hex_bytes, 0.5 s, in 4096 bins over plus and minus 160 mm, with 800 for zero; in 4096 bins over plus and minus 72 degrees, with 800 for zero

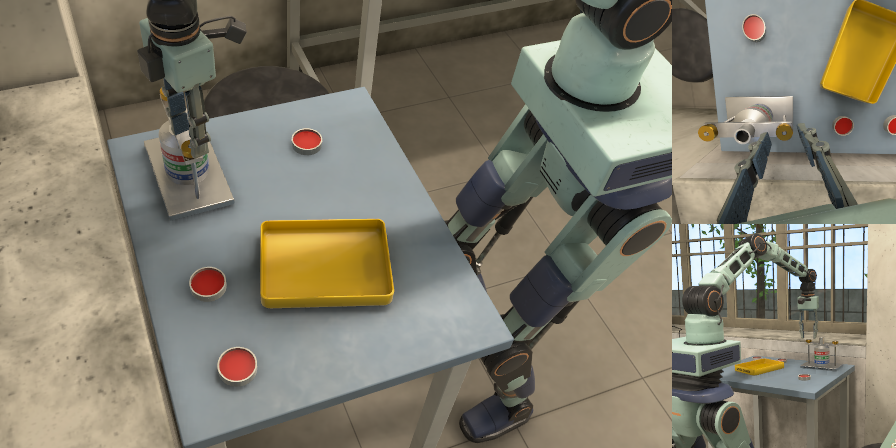R -180 765 788, -1 100 0, 60 1 -80, 48. Base. Camera 929, 4 78 63, 100 -5 0

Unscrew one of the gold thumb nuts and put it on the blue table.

7FE800898800800800A77800800800
